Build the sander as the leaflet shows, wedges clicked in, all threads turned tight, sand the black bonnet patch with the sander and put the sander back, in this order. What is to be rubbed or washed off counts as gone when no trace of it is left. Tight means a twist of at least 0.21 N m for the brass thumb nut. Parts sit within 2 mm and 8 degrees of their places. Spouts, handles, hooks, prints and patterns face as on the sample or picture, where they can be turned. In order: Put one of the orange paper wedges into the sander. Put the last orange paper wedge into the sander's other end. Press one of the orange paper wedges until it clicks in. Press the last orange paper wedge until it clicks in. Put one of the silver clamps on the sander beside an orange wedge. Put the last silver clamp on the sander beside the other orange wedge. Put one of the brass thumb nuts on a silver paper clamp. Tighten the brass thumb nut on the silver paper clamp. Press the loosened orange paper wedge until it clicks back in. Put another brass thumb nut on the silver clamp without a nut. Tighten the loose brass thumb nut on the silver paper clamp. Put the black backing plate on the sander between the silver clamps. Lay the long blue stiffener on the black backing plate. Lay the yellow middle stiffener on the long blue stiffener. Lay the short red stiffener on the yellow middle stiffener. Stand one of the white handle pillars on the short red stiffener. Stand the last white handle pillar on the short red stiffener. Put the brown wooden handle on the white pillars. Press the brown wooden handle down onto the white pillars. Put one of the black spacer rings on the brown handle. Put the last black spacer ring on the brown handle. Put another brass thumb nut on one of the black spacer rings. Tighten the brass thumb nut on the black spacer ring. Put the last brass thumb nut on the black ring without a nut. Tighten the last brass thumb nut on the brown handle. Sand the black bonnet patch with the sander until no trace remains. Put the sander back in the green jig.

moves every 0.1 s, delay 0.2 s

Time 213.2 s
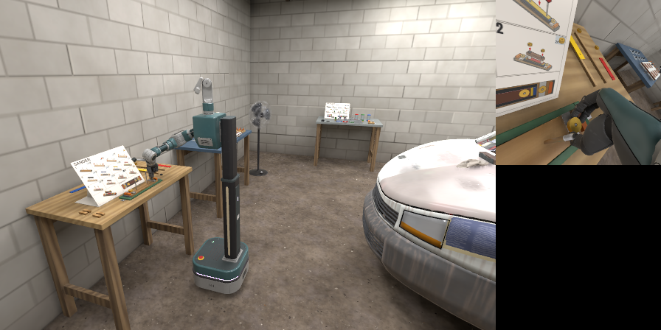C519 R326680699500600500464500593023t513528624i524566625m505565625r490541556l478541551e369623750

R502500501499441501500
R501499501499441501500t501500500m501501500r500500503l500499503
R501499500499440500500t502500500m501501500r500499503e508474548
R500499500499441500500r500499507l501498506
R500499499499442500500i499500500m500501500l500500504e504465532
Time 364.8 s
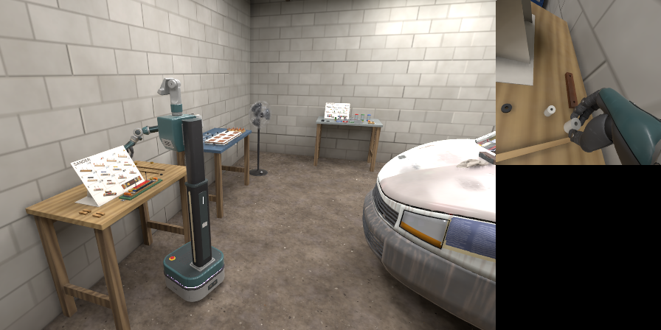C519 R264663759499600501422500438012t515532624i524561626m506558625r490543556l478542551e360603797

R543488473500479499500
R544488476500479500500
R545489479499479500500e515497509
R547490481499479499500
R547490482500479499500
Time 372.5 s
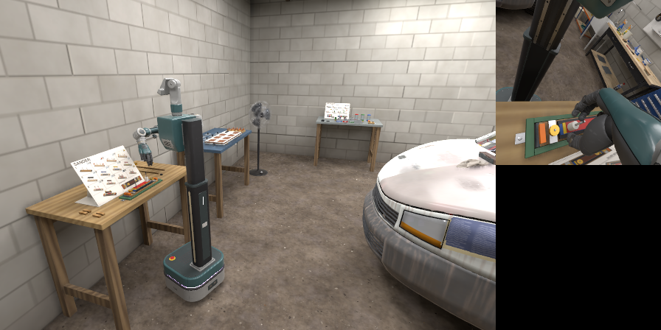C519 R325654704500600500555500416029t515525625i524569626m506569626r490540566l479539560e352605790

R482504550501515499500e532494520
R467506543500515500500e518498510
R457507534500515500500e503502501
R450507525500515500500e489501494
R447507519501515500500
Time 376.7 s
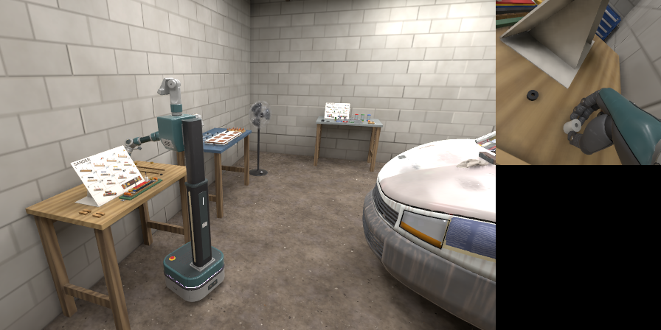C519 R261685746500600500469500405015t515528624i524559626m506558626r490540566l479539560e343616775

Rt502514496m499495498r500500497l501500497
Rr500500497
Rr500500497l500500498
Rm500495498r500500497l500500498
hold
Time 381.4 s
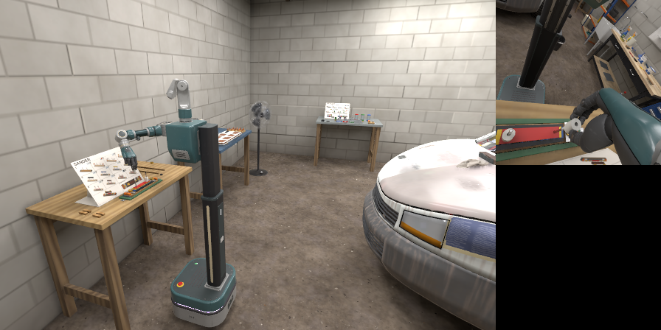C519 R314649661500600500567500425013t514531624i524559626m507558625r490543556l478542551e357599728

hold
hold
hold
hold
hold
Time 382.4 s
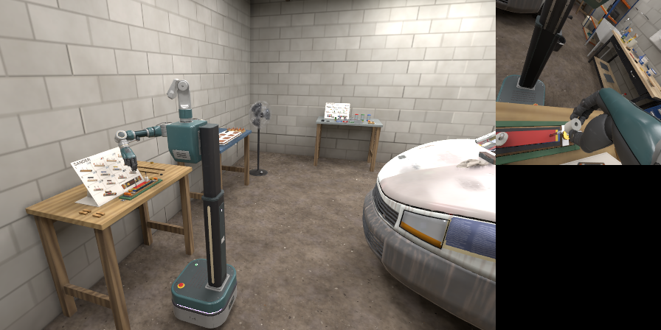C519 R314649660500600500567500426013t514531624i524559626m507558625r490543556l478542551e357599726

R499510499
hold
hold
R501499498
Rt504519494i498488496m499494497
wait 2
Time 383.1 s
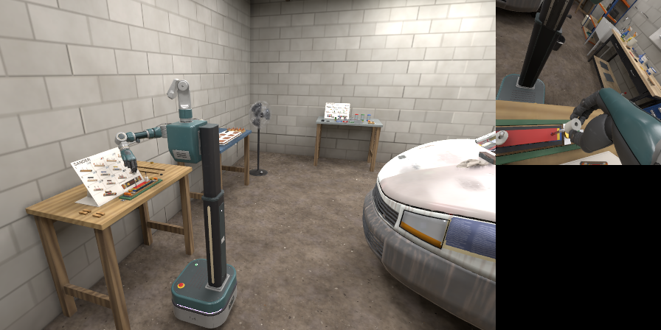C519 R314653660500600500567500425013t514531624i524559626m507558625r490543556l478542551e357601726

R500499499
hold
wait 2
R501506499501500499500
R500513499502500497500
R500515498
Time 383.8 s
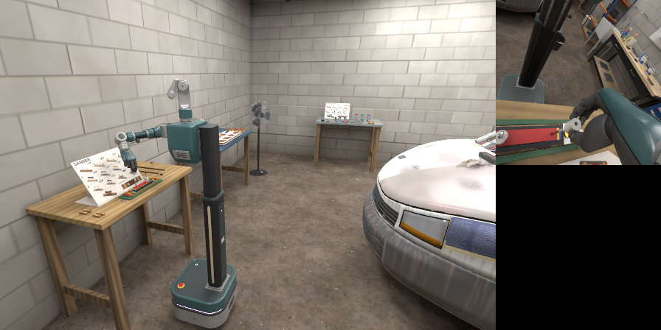C519 R313652660500600500567500425012t515531624i525559626m506558625r490543556l478542551e357601725

R500511498
R501508498501500500500
R502507499
hold
R501502499i497487495m500495498
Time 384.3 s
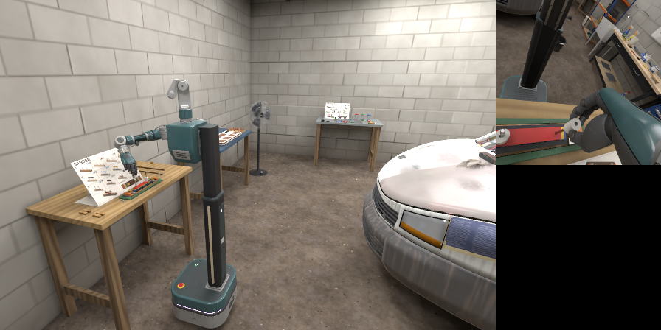C519 R313658660503600502567499425012t515531624i525559626m506558625r490543556l478542551e356604723

hold
hold
hold
R501508499
R500517499
R501526499e499510495
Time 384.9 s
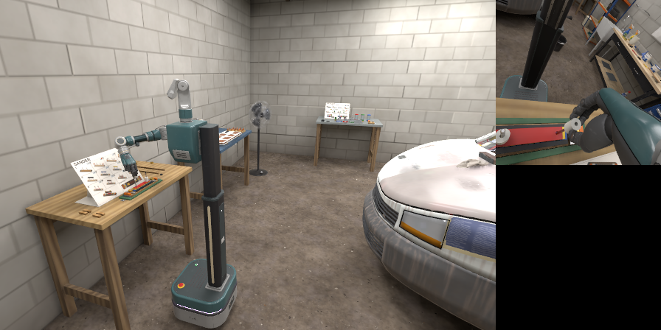C519 R313659660503600502567499425012t515531624i525559626m506558625r490543556l478542551e356604723

R500528499
R501527499
R501524499
R501517499500500500500
R500511498
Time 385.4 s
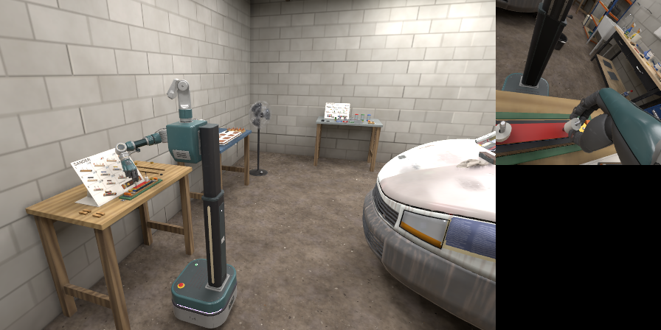C519 R313671660503600502567499426012t515531624i525559626m506558625r490543556l478542551e357609721

R500505499
hold
R501500499
hold
hold
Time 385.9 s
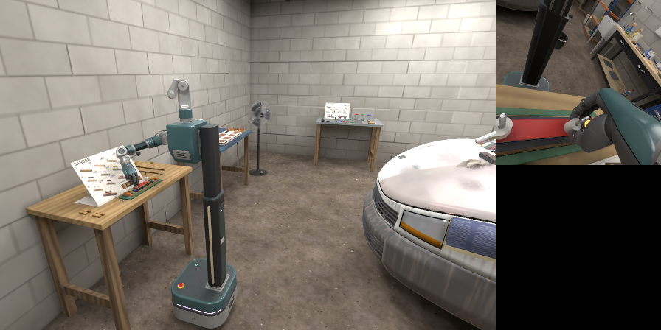C519 R313676660504600502567499426012t515531624i525559626m506558625r490543556l478542551e357612720

Rt501510498i498493498m500498499
Rt500501500i500499500m500499500
Rt500499500i500501500m500501500
Rt500499500i500502500m500502500
Rt500498500i500502500m500502500
Rt500498500i500503500m500503500
Rt501495500i499507499m500507500r500499504l500499503
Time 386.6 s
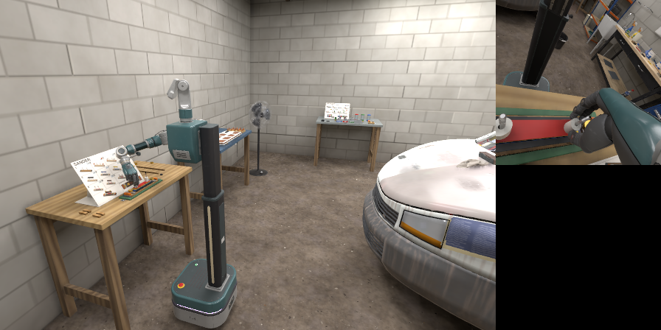C519 R313676660503600502567499426016t514529625i525561627m506560625r490543556l478542551e357612720

Rt501497500i499506499
Rt501499499i499503499r500498507l501498506
Rt500501500l500499503
Rt500501500r500500503l500500503
Rr500500502l500500502
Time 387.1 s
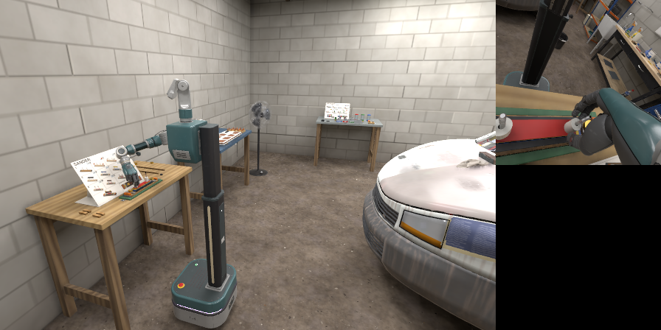C519 R313676660504600502567499426027t515525624i524568625m506567625r490541560l478540555e357612720

R501493499r500500502
R501481499
R501467499r500500502l501500501e498483506
R501456499e497477507
R501455499e498479506
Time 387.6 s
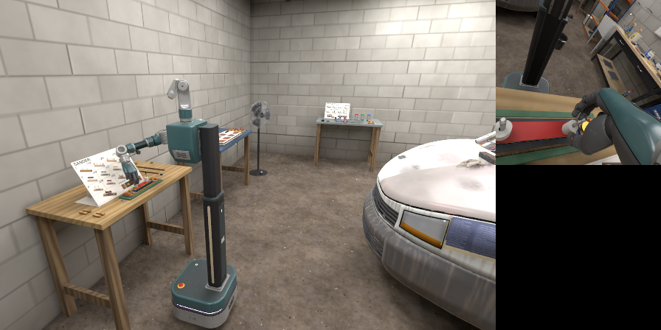C519 R313672660503600502567499426026t515526625i524567625m506567625r490541565l478540558e357611721

R501463499l500499501e497482503
R501477499e498490501
Re499496500
R500498498
hold
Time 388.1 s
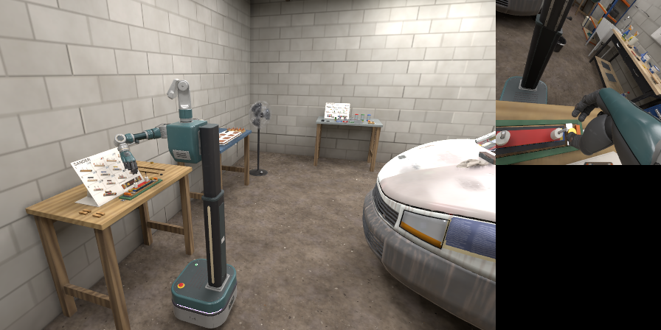C519 R313654660503600502567499425026t515526625i524567625m506567625r490540566l479539560e356601724

hold
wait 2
B501498503
B503491511
B507480524
B511469538
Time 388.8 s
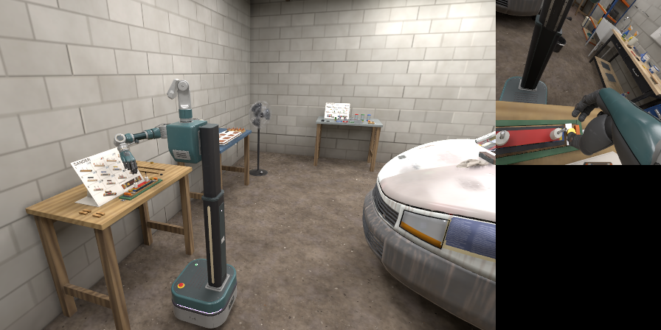C519 R313654660503600502567499426026t515526625i524567625m506567625r490540566l479539560e356601724

B515460550
B517453558
B519448564
B520446566
R502499499 B521447566
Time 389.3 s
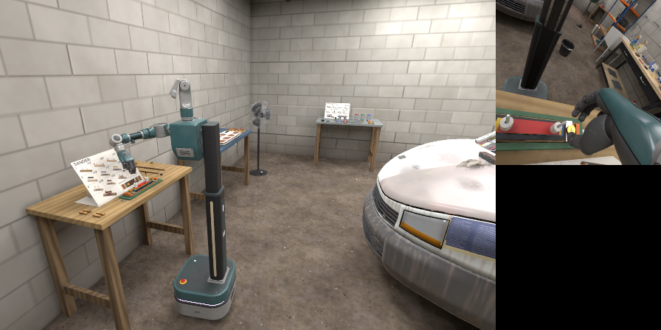C519 R309655661503600503576499435026t515526625i524567625m506567625r490540566l479539560e343601730

B520450563
B518455557
B514462549
B510471538
B507481525
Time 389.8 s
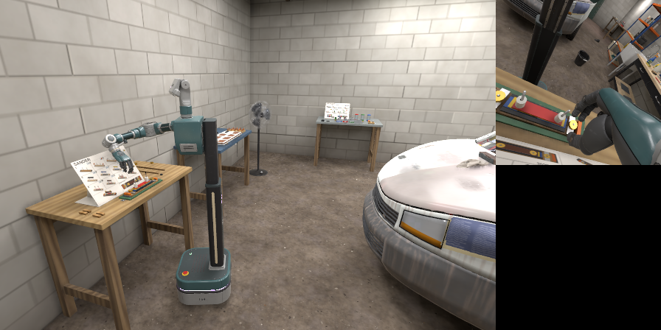C519 R302655663503600503589499454026t515526625i524567625m506567625r490540566l479539560e320601737

B503491511
hold
hold
hold
hold
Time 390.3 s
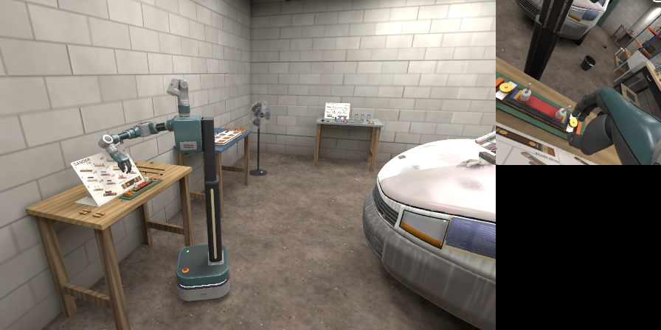C519 R300654662502600503592499461026t515526625i524567625m506567625r490540566l479539560e312601737

hold
hold
hold
hold
R498493502501504500500t500495500i500505500m500505500
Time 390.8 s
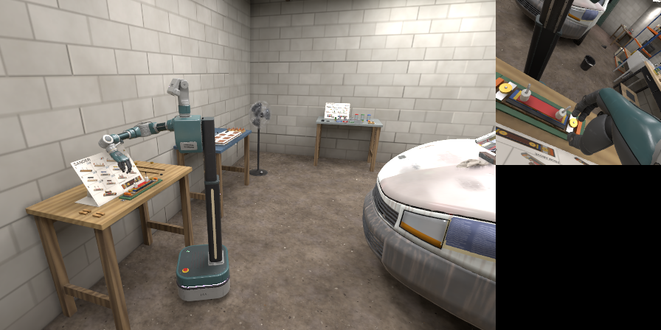C519 R300654662502600503592499461026t515526625i524567625m506567625r490540566l479539560e312601738

R494485506501509500500t500494500i500506500m500507500
R490475511502514500500i500505500
R488470514503517500500m500502500
R486466515503519500500t500499500
R485466516503520500500e504482520
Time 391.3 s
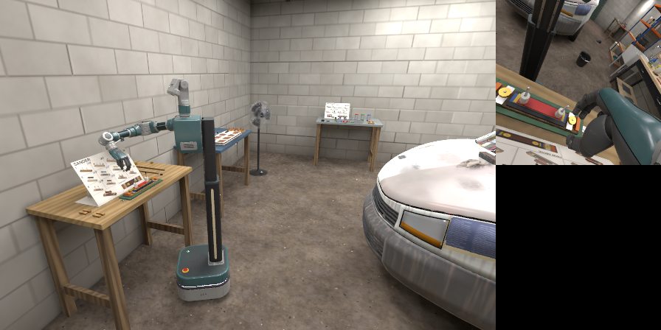C519 R298649664503600504587500451037t515521625i524573625m506574625r490540566l479539560e312599741

R484466517503521500500e504480519
R483468517503521499500e505482518
R482470518503520499500e506484517
R481470520503520500500e506484517
R480472521503520500500e507485516
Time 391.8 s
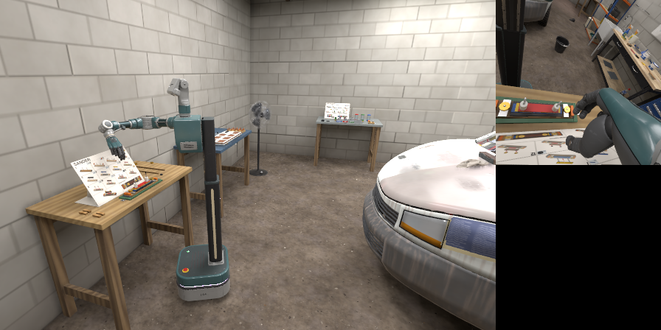C519 R290633673506600508565502424039t515520625i524574625m506574625r490540566l479539560e314590751

R480474522503520500500e508486516
R478476523503520501500
R477478524503520501500
R477481525503520501500
R476483525503520502500
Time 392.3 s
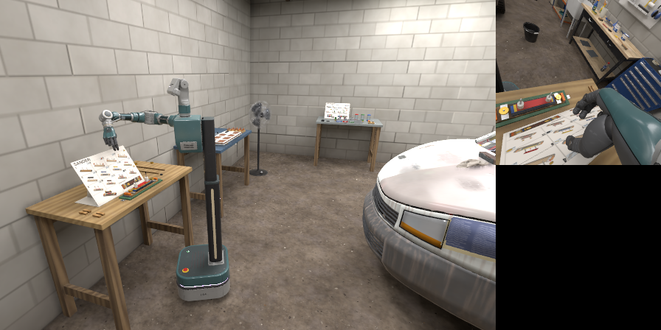C519 R279619685509599510535506407039t515520625i524574625m506574625r490540566l479539560e318582759

R475486527503520502500
R474489527503520502500
R473493528503520502500e504492506
R473496528503520502500e505493506
R473498529502520502500e505494506
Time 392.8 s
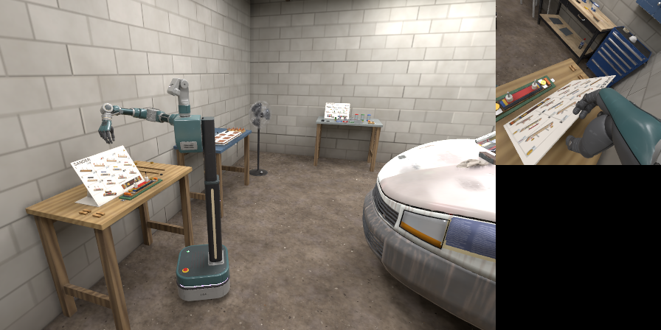C519 R266611698511599511501511401039t515520625i524574625m506574625r490540566l479539560e321578765

R474499529502520502500
R473499529502520502500
R474499528502520502500
R473500528502520502500
R473500528502520502500
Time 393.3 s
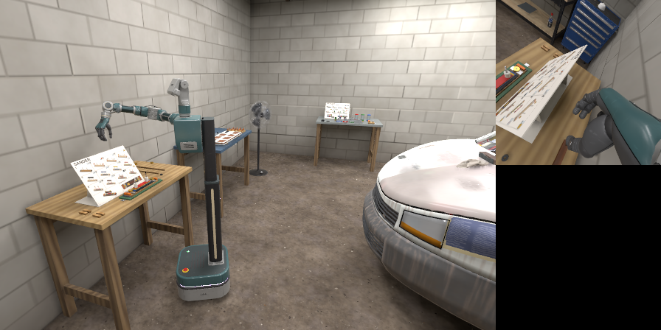C519 R252610713512599510466514407039t515520625i524574625m506574625r490540566l479539560e323575767

R473501528502520502500
R475504527502521502500
R480515523501521502500
R485526517501520503500e503506506
R493536509501520502500e505510510
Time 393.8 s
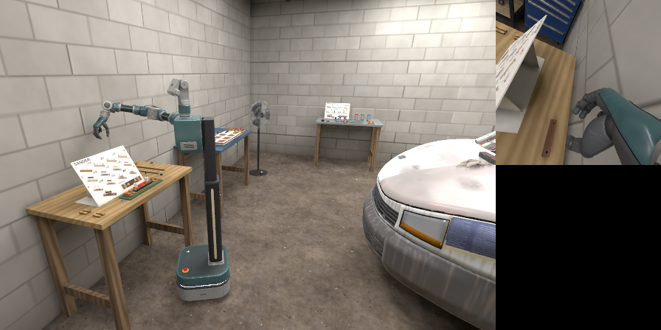C519 R238611728513599509436515425039t515520625i524574625m506574625r490540566l479539560e323575766

R499538502501520502500
R502541499501521502500
R502540499501521502500
R502540499501520501500
R502541499500520501500
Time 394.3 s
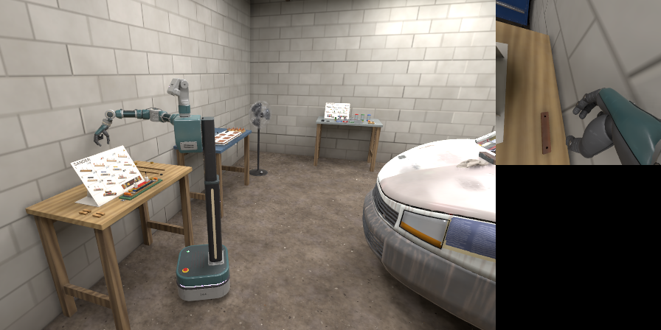C519 R233628733512599506413513452039t515520625i524574625m506574625r490540566l479539560e325580771

R501541499500521500500e499510498
R502541500500521500500e497509496
R501539499500521500500
R502541499500521500500
R501540499500521500500
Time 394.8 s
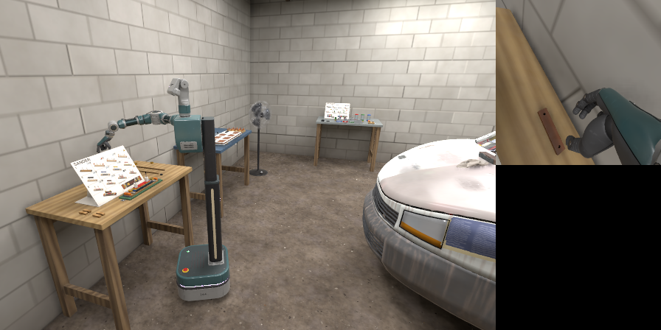C519 R233649733512599502402512485039t515520625i524574625m506574625r490540566l479539560e326585772

R502540500501520500500
R501539500501520500500
R502537499500518500500e490515483
R501531499500514500500
R502523499500509500500
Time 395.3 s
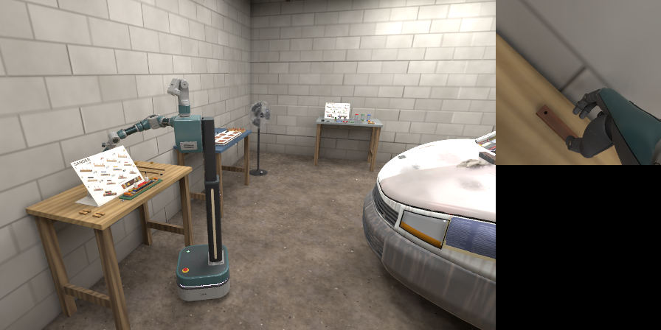C519 R233669733512599498403512520039t515520625i524574625m506574625r490540566l479539560e322592767

R502513500
R502504500500502501500
hold
hold
hold
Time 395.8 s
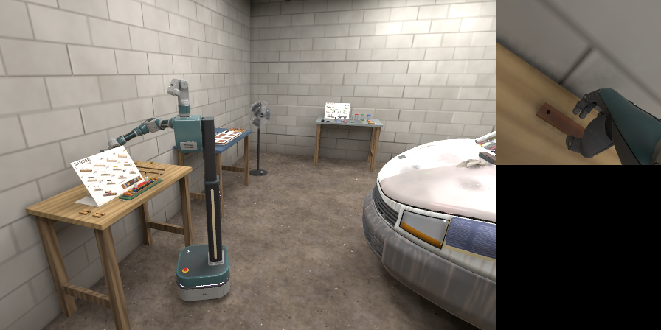C519 R233680733512599495407512534039t515520625i524574625m506574625r490540566l479539560e320597763

hold
R500506500501499500500
R500513500
R500516500
R501513500
R502511500
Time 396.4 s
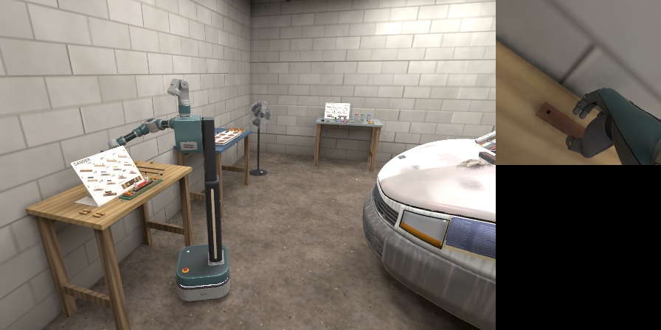C519 R233682733511599496407512533039t515520625i524574625m506574625r490540566l479539560e320598762

R502509499500500500500
hold
hold
hold
hold
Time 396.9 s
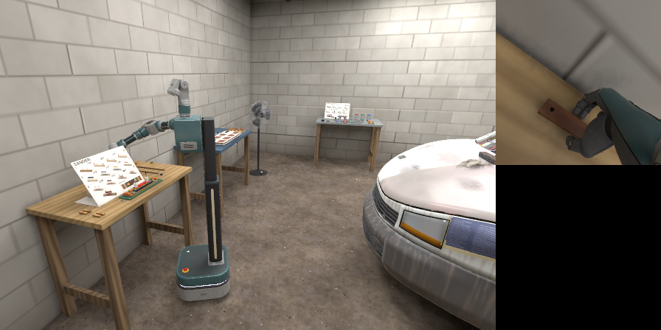C519 R233687733512599496407512533038t515520625i524573625m506574625r490540566l479539560e320601760

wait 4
Rt500506500i500496500m500495500
hold
Rt500505500i500495500m500495500
Rt500505500i500496500m500495500
R502499499t500505500i500496500m500495500
Rt500500499i500495500m501500500
Rt500505499i500499500m500498499r500500499
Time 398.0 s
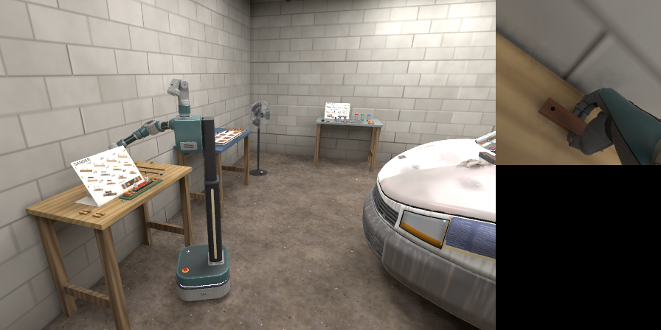C519 R233688733512599496407512533027t515526625i524568625m506568625r490540566l479539560e320601760

Rt501511497i499497499m500496498r500500497l500501498
Rt501516496i499495498m499493497l501500497
Ri499494498r500500497l501501497
Ri499493498r500500497l501501497
Rm500493498r500500497
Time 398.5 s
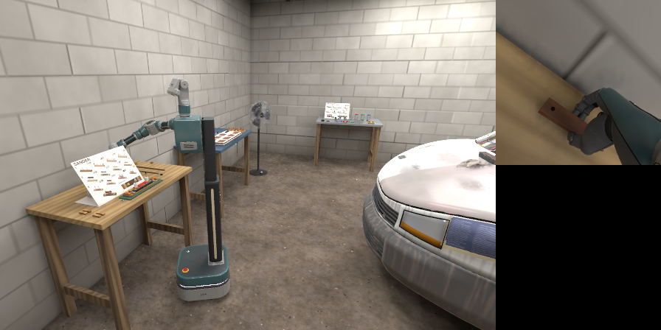C519 R233688733512599496407512533024t515528624i523567625m506567625r490541564l479539558e320601760

Rr500500497l500500498
Rr500500497l500500498
hold
R501497499r500501497l500501498
R501487499
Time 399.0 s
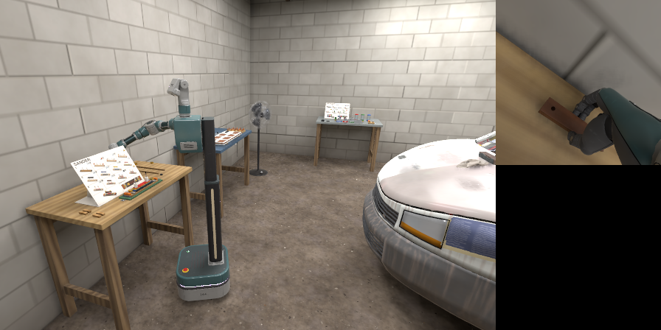C519 R233688733512599496407512533024t515528624i523567625m506566625r490540560l479540554e320601760

R502475499
R502464499r499501499l500501499e501481508
R502458500
R501453499500499500500
R501451499
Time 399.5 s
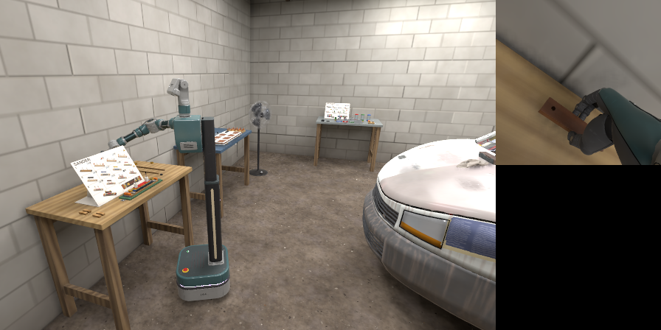C519 R233680733511599496407512534024t515528624i523567625m506566625r490542557l478541552e321597763

R501449499
R501448499
R501448499e501476502
R501448498
R501447499
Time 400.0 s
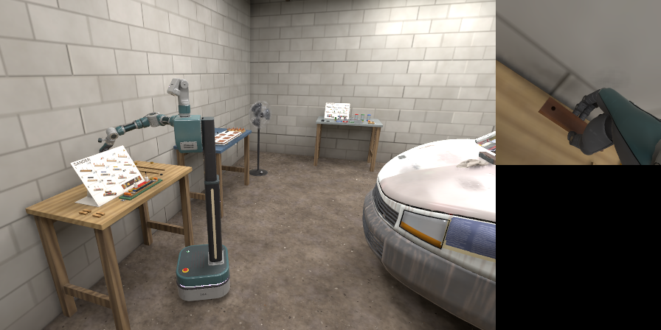C519 R233656734511599496406512533024t515528624i523567625m506566625r490542556l478542551e323586768

R501447499500499500500
R501448499
R502448499e500479496
R506449495e501478496
R513452491e504479499
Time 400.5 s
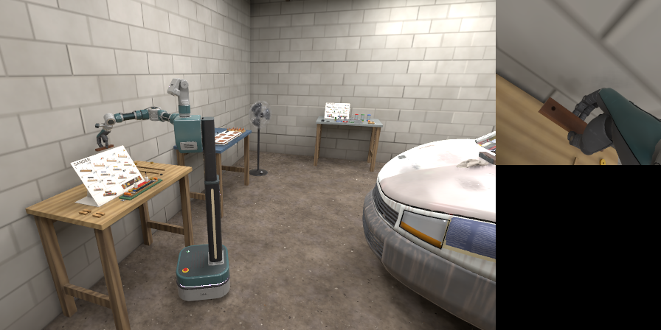C519 R233630733511599496406512532024t515528624i523567625m506566625r490542556l478542551e324575769

R527466481
R539481472
R547493466
R548497465500499499500
R549500465e506494505
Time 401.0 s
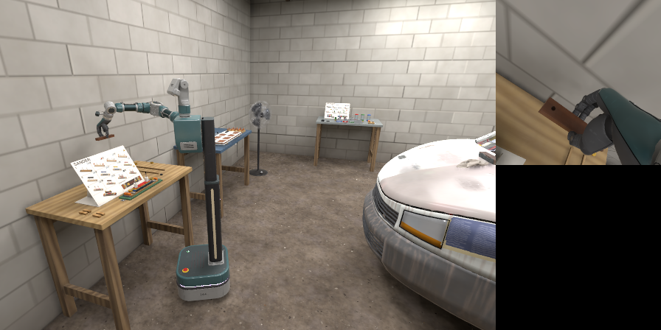C519 R242611727511599496406512532024t515528624i523567625m506566625r490542556l478542551e328566771

R549501464
R549502464
R548503465
R545507467
R543512469e495496492
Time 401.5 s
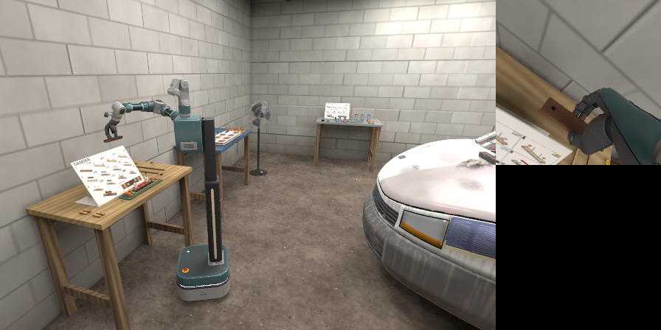C519 R266610710511599496406512532024t515528624i523567625m506566625r490542556l478542551e330564773

R542518470
R541522470
R541527470
R540531471501499500500
R538536473
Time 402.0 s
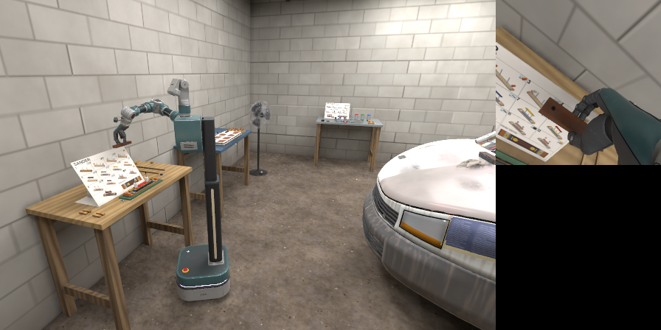C519 R287617694511599496406512531024t515528624i523567625m506566625r490542556l478542551e327562769

R536539474e482512474
R533541476e482515473
R531543478e483518470
R528544480
R524543483
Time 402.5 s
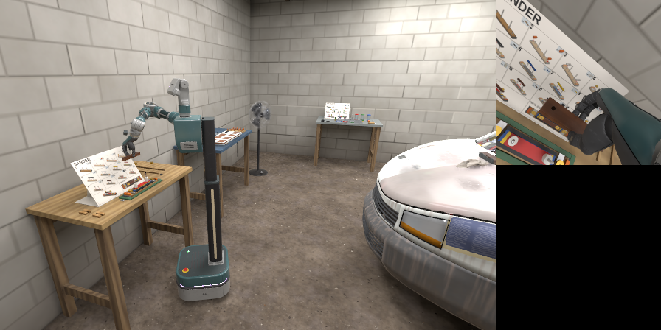C519 R305635681511599497406512531024t515528624i523567625m506566625r490542556l478542551e318567756

R516535489
R509526495
R503513498
Rt500514496r500501499
hold
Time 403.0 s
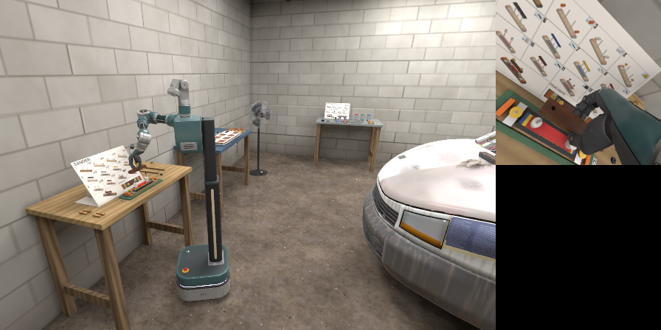C519 R314655674511599497406512531024t515528624i523567625m506566625r490542556l478542551e312579744

hold
hold
R501500499
R500500499
hold
hold
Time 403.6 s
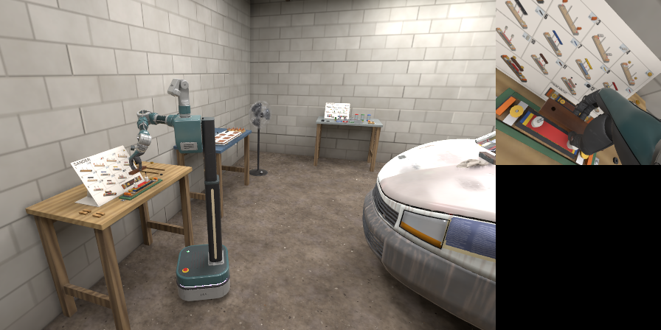C519 R314656674512599497406512531023t514528624i523567625m506567625r490543556l478542551e312580744

hold
R506503497500500501500
R511506495501500502500
R513508495
R510507496501500502500
R505507498
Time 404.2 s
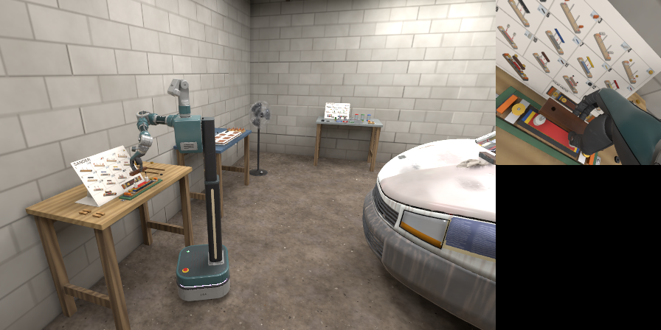C519 R316658673510599497405510531023t514528624i523567625m506567625r490543556l478542551e312581742

R502507499
R501507499
R501506499e500501497
hold
hold
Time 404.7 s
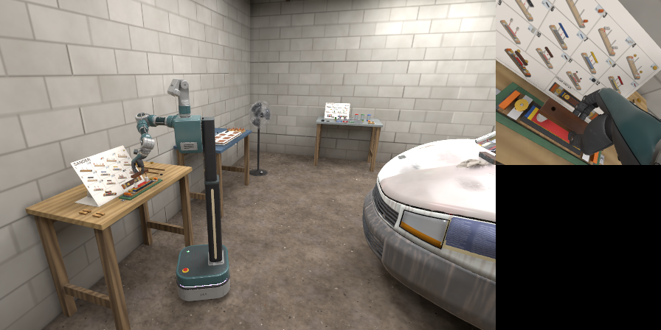C519 R318661673509600498405509531023t514528624i523567625m506567625r490543556l478542551e311584739

hold
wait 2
R501507499t502520494i499489497m500489496
R501515499t503526491i499486496m500486494
R502520499
R501518499t503527490m499486494
